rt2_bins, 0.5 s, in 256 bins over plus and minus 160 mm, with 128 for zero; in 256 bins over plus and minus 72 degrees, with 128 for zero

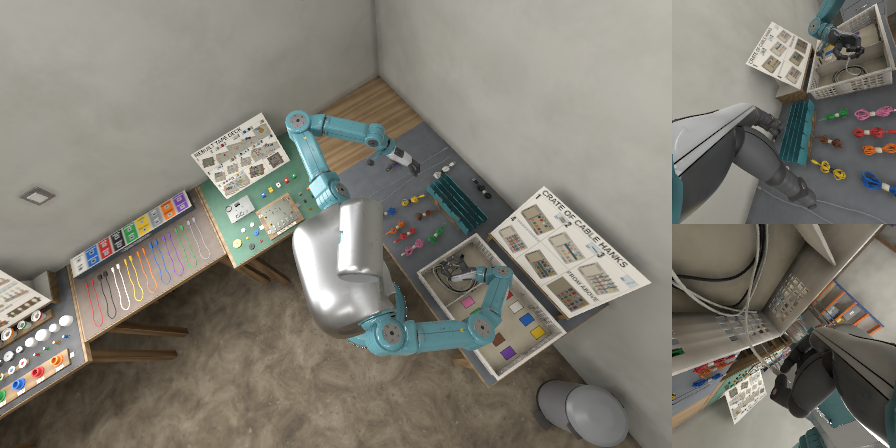R 380 -25 157, -29 95 -12, -87 -32 -37, 0, tips 17 35 106, 19 54 108, 7 45 63. L 348 346 308, 0 0 -100, -83 56 0, 96, tips 15 12 123, 21 -106 124, 4 -106 125. Base. Camera 61 -287 1450, -3 41 -91, 94 -31 -17

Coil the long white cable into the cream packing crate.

0 167 145 101 105 128 105 255 127 126 129 127 130 129 128 128 129 128 128 128 128 128 128 0 128 128 128 128 128 128 128 128 128 128 128 128
